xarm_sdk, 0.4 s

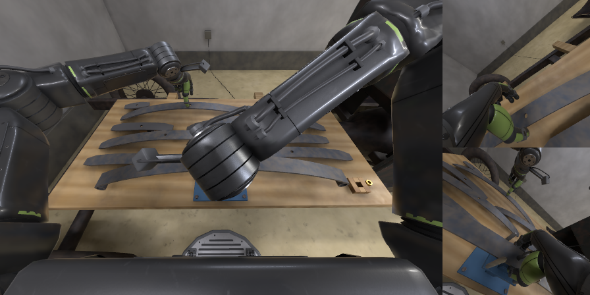R 296 4 141, 3 -5 -100, 100 -2 3, 25, tips 16 27 123, 24 69 125, 6 65 124, -10 43 56, -22 42 51. L 635 134 110, 5 0 -100, -100 -2 -5, 63, tips 15 -8 124, 24 -86 125, 6 -86 125, -10 -40 66, -21 -39 60. Base. Head 0 52. Camera 99 1 467, 61 0 -79, 0 -100 0
right.set_servo_cartesian([295.8, 4.0, 141.0, 178.1, 2.9, 88.6])
right.set_gripper_position(225)
right.move_thumb(15.8, 26.6, 123.3)
right.move_index(24.3, 68.8, 125.4)
right.move_middle(6.1, 65.3, 124.3)
right.move_ring(-10.1, 42.9, 56.2)
right.move_little(-22.2, 42.2, 50.9)
left.set_servo_cartesian([634.9, 134.4, 110.0, -177.0, -0.1, -88.9])
left.set_gripper_position(560)
left.move_thumb(15.0, -7.8, 124.5)
left.move_index(23.6, -85.7, 125.4)
left.move_middle(5.8, -86.3, 125.3)
left.move_ring(-9.7, -39.8, 65.8)
left.move_little(-21.2, -39.3, 59.8)
base.move(0.0, 0.0, 0.0)
head.move(-0.2, 52.0)

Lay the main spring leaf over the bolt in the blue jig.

right.set_servo_cartesian([295.3, 4.5, 138.5, 178.2, 2.8, 88.6])
right.set_gripper_position(245)
right.move_thumb(15.6, 24.3, 123.5)
right.move_index(24.3, 70.6, 125.6)
right.move_middle(6.3, 67.4, 124.4)
right.move_ring(-10.6, 42.4, 55.8)
right.move_little(-21.8, 42.2, 50.9)
left.set_servo_cartesian([632.0, 131.8, 84.2, -177.1, 0.3, -89.7])
left.set_gripper_position(450)
left.move_thumb(15.0, -14.3, 124.5)
left.move_index(23.6, -78.4, 125.4)
left.move_middle(6.3, -79.0, 125.4)
left.move_ring(-9.8, -39.9, 65.5)
left.move_little(-21.0, -39.3, 59.9)
